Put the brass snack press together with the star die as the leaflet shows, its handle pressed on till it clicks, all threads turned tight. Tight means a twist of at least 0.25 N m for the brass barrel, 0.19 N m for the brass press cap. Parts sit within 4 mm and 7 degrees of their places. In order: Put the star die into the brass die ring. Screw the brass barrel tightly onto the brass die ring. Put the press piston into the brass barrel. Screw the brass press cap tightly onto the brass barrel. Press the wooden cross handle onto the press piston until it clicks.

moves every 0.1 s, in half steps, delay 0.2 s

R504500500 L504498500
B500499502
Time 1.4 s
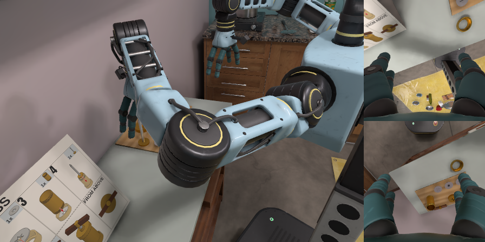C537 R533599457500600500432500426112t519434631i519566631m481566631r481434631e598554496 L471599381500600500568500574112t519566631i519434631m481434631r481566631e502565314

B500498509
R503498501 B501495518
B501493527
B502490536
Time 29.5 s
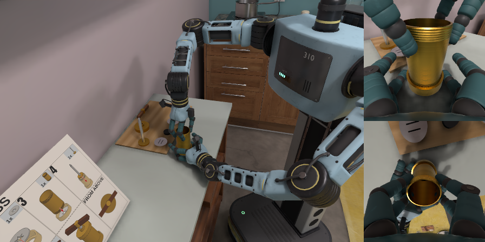C537 R492654431501600500554500584035t519475629i519525630m481527630r481472630e509581503 L492669430448518584585500553095t519555631i519444631m481462633r481540633e571622340

R503500497500630500500i502454471m502452469r502549468e500504500
R501500498500640500500i502454471m502452469r502549469
R501500498500644500500i502454471m502452469r502549469
R501500498500646500500i502454471m502452469r502549469e499504496
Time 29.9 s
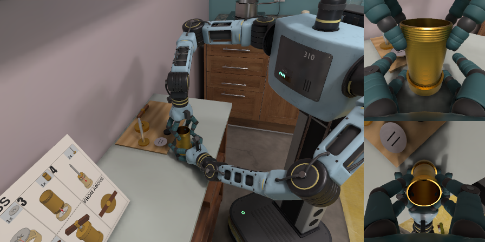C537 R492654431500600499593500537035t519475629i519525630m481527630r481472630e510581504 L492669430448518584585500553095t519555631i519444631m481462633r481540633e571622340

R501500498500646500500i502454471m502452469r502549469
R500500498500646500500i502454471m502452469r502549469
R500498500500646500500i502454471m502452469r502549469e500504498
R500500500500644500500i502454471m502452469r502549469
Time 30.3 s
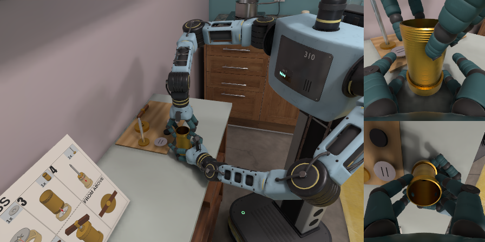C537 R492654431500600499589500455035t519475629i519525630m481527630r481472630e510582504 L492669430448518584585500553095t519555631i519444631m481462634r481540633e571621340

R500500500500644500500i502454471m502452469r502549469
R500500500500646500500i502454471m502452469r502549469e500506498
R500498500500646500500i502454471m502452469r502549469
R500498500500646500500i502454471m502452469r502549469
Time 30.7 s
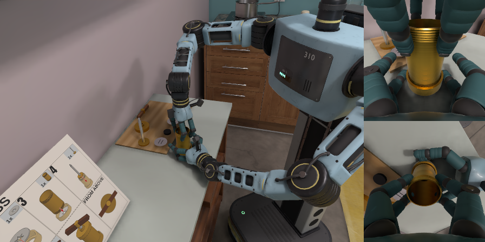C537 R492654431500600500516500401035t519475629i519525630m481527630r481472630e510583504 L492669430448518584585500553095t519555631i519444631m481462634r481539633e571622340

R500498502500646500500i502454471m502452469r502549469e499504496
R500500502500646500500i502454471m502452469r502549469
R500500502500646500500i502454471m502452469r502549469
R500500502502646500500i502454471m502452469r502549469e500506498
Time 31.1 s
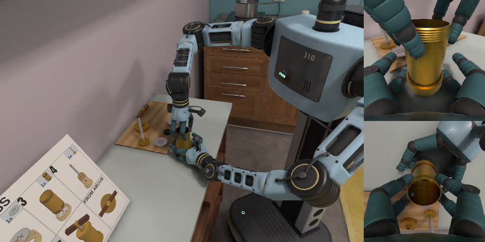C537 R492654431500600500437500422035t519475629i519525630m481527630r481472630e510584504 L492669430448518584585500553095t519555631i519444631m481462634r481539633e571622340

R502500501502646500500i502454471m502452469r502549469
R502500501502644500500i502454471m502452469r502549469
R502500501500644500500i502454471m502452469r502549469e500502498
R502498501500646500500i502454471m502452469r502549469
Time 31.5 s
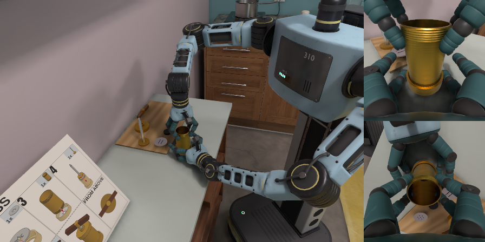C537 R492654431500600500401500485035t519475629i519525630m481527630r481472630e510585504 L492669430448518584585500553095t519555631i519444631m481462634r481540633e571622340

R502498501500646500500i502454471m502452469r502549469
R502498501500642500500i502454471m502452469r502549469
R504498501500636500500i502454471m502452469r502549469
R504498501500618500500i502454471m502452469r502549469e499502496
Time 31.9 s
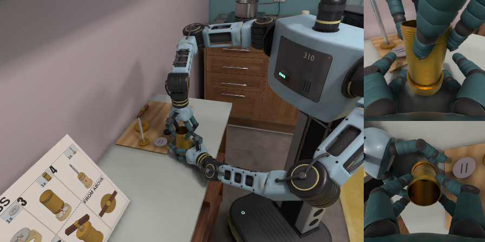C537 R492654431500600500423500563035t519475629i519525630m481527630r481472630e510586504 L492669430448518584585500553095t519555631i519444631m481462634r481540633e571622340

R504498501500590500500i502454471m502452469r502549469
R504498499500558500500i502454471m502452469r502549469
Ri502454471m502452469r502549469
Ri502454471m502452469r502549469
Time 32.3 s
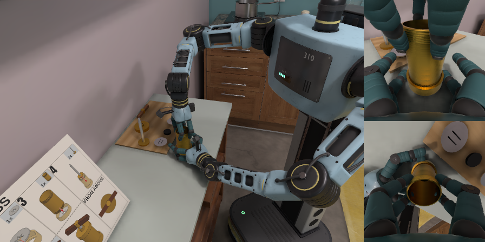C537 R492654431500600500476500597035t519475629i519525630m481527630r481472630e510586504 L492669430448518584585500553095t519555631i519444631m481462634r481540633e571622340

Ri502454471m502452469r502549469
R504498499500500500500i502454471m502452469r502549469
Ri502454471m502452469r502549469
R504500499t499522492i502463481m502461480r502540480
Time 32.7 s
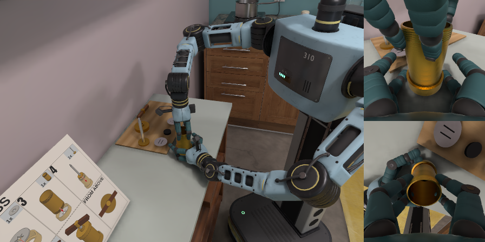C537 R492654431500600500485500599036t519474629i519526630m481528630r481472630e510586504 L492669430448518584585500553095t519555631i519444631m481462634r481540633e571622340

Rt500508498i501486496m501485496r501515496
Rt500499500i500501500m500501500r500499500
R504500499500498500500t500497500i500503500m500503500r500497500
R504500499500494500500t500496500i500504500m500504500r500496500
R502500500500482500500t499493501i500507500m500506500r500494500
R502500500500466500500t499493501i500507500
R502498500500434500500i500505501m500503501r500498501
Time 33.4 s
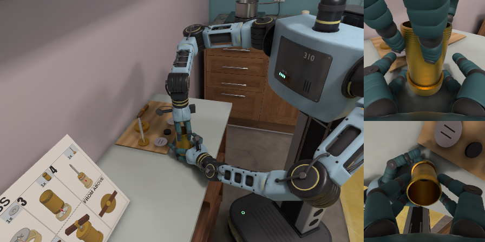C537 R492654431500600500479500598049t519467630i519532630m481534630r481466630e510587504 L492669430448518584585500553095t519555631i519444631m481462634r481540633e571622340

R502498500500402500500t500499501i500502501
R502498500500378500500
R502498500500364500500e497490495
R502498500500358500500
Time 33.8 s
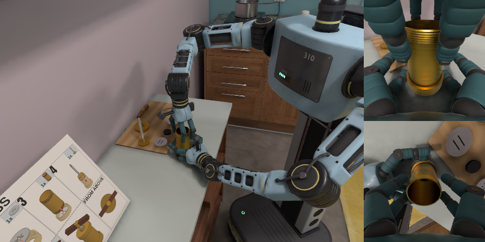C537 R492654431501600500438500578055t519465631i519536631m481536631r481465631e510587504 L492669430448518584585500553095t519555631i519444631m481462634r481540633e571622340

R502498500500354500500
R502500500500354500500
R502500500500354500500e497490495
R502500500500354500500
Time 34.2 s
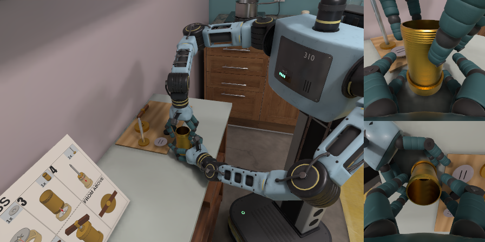C537 R492654431500600500400500507054t519465631i519535631m481536631r481465631e510585504 L492669430448518584585500553095t519555631i519444631m481462634r481540633e571622340

R504498499500354500500
R504498499500354500500
R502498500500356500500
R502498500500356500500e497490497
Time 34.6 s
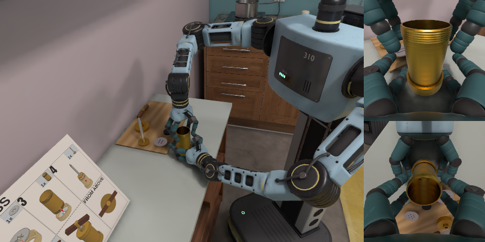C537 R492654431500600500429500430054t519465631i519535631m481536631r481465631e510584504 L492669430448518584585500553095t519555631i519444631m481462634r481540633e571622340

R502498500500354500500
R502498500500354500500
R502498500500354500500
R502498500500354500500
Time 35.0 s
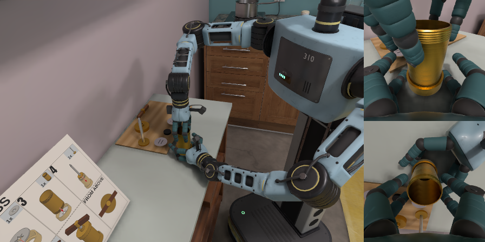C537 R492654431500600500505500400054t519465631i519535631m481536631r481465631e510583504 L492669430448518584585500553095t519555631i519444631m481462634r481540633e571622339

R502500500500354500500e500494498
R502500500500356502500
R504500499500356502500
R504500499500360502500
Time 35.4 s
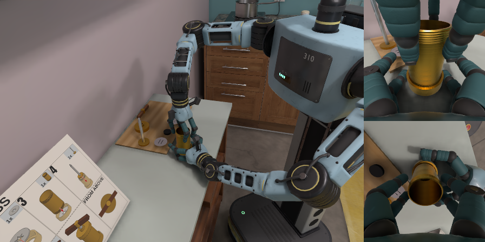C537 R492654431500600499578499437054t519465631i519535631m481536631r481465631e510582504 L492669430448518584585500553095t519555631i519444631m481462634r481540633e571621340

R503498497500370500500e497492497
R501498498500396500500
R502498500500426500500
R502498500500458500500
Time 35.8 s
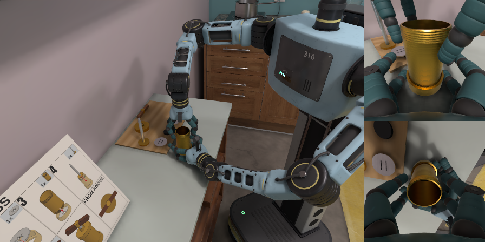C537 R492654431500600499600500507054t519465631i519535631m481536631r481465631e509581503 L492669430448518584585500553095t519555631i519444631m481462634r481540633e571622340

hold
R502498500
hold
hold
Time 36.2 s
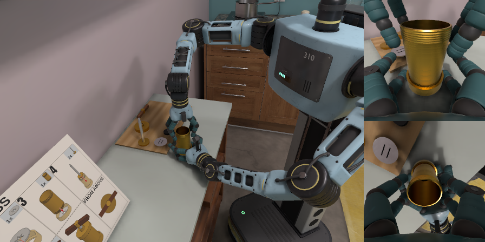C537 R492654431501600499597500525054t519465631i519535631m481536631r481465631e509581503 L492669430448518584585500553095t519555631i519444631m481462634r481540633e571622340

Rt500506500i500494500m500494500r500506500
Rt500504499i500495499m500495499r500505499
Rt500516496i500476494m500476494r500524494
R502498500500504500500t500505500i500495500m500495500r500505500
R502498500500516500500t500503500i500495499m500494499r500506499
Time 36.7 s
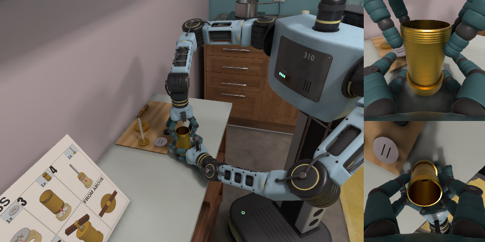C537 R492654431501600499597500525041t519472630i519529630m481530631r481471631e509581503 L492669430448518584585500553095t519555631i519444631m481462634r481540633e571622340

R502498500500534500500t500517496i500473492m500472491r500528491
R504500499500566500500t500530487i500455477m500453476r500546476
R504498499500598500500t500534483i500449468m500448467r500552467
R502498500500624500500e500502498
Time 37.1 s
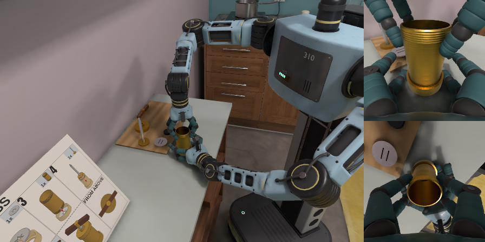C537 R492654431500600499600500508036t519475630i519527631m481529631r481472631e510581504 L492669430448518584585500553095t519555631i519444631m481462634r481540633e571622340

R501498498500636500500t498531485i500451468r500551466
R501498498502642501500m500449468r500550467
R501498498502646500500t498530486i500452469m500450468r500550468
R501498498500646500500e500504498
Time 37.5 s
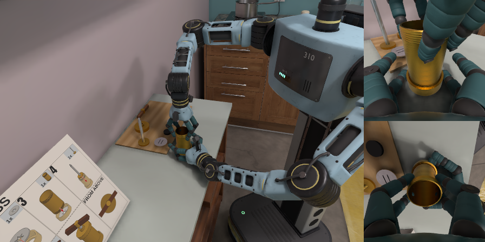C537 R492654431500600499579499438033t520476629i519526630m481528631r481472631e510582504 L492669430448518584585500553095t519555631i519444631m481462634r481540633e571622340

R500498500500646500500
R502498500500646500500
R502498500502646500500e500506498
R502498500502646500500
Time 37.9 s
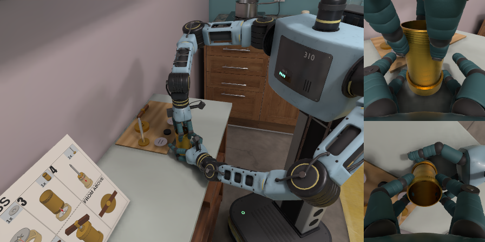C537 R492654431500600499506499400033t520476629i519526630m481528631r481472631e510583504 L492669430448518584585500553095t519555631i519444631m481462634r481539633e571621340

R500498500502646500500e500504498
R502498501500646500500
R502498501500646500500e500504500
R502498501500646500500
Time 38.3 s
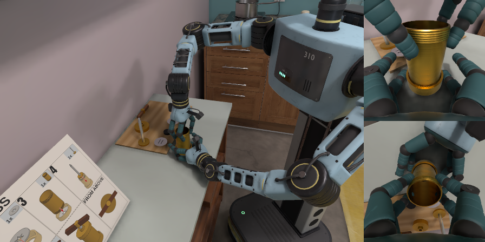C537 R492654431500600500430500429033t520476629i519526630m481528631r481472631e510584504 L492669430448518584585500553095t519555631i519444631m481462634r481539633e571621340

R502498500500646500500
R502498500500646500500e499504496
R502498501502646500500
R502498501500646500500
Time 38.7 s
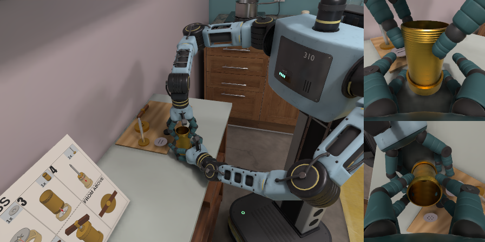C537 R492655431500600500400500506033t520476629i519526630m481528631r481472631e510585504 L492669430448518584585500553095t519555631i519444631m481462634r481539633e571622340

R504498501500644500500
R504498499500640500500e500504498
R504498499500630500500
R504498499500604500500
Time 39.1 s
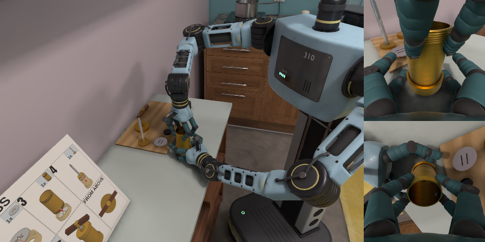C537 R492655431500600500437500578033t520476629i519526630m481528631r481472631e510587504 L492669431448518584585500553095t519555631i519444631m481462634r481540633e571622340

R504498499500576500500
R504498499500542500500
R504498499500520500500
hold
